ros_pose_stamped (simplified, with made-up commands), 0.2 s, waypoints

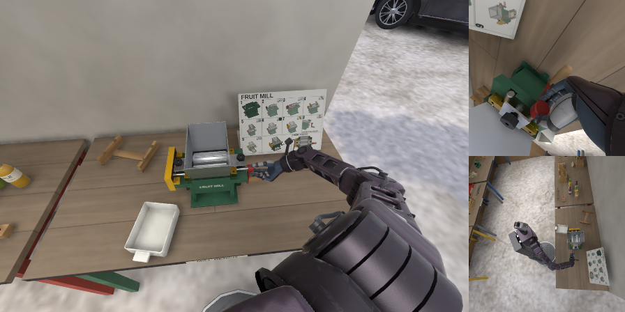R 441 -371 148, 59 81 -1, 5 -5 -100, 23, tips 13 18 104, 21 55 106, 4 53 106, -8 36 47, -19 35 42. Base. Head -36 49. Camera 114 -48 757, 53 -38 -76, -58 -81 0
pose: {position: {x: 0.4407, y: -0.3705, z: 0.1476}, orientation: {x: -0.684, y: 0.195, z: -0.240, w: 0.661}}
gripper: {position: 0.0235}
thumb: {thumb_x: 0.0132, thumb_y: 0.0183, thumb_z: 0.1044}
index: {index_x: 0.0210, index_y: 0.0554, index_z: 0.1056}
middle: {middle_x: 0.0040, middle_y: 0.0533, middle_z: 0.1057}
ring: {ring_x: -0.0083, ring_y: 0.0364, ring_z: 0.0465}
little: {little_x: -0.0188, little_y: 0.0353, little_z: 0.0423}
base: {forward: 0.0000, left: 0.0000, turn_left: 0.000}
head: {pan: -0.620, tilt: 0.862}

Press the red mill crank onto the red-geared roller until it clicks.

pose: {position: {x: 0.4404, y: -0.3717, z: 0.1478}, orientation: {x: -0.683, y: 0.201, z: -0.235, w: 0.662}}
gripper: {position: 0.0109}
thumb: {thumb_x: 0.0124, thumb_y: 0.0173, thumb_z: 0.1045}
index: {index_x: 0.0213, index_y: 0.0564, index_z: 0.1057}
middle: {middle_x: 0.0044, middle_y: 0.0543, middle_z: 0.1058}
ring: {ring_x: -0.0083, ring_y: 0.0365, ring_z: 0.0463}
little: {little_x: -0.0178, little_y: 0.0345, little_z: 0.0431}
base: {forward: 0.0001, left: 0.0000, turn_left: 0.001}
head: {pan: -0.618, tilt: 0.863}
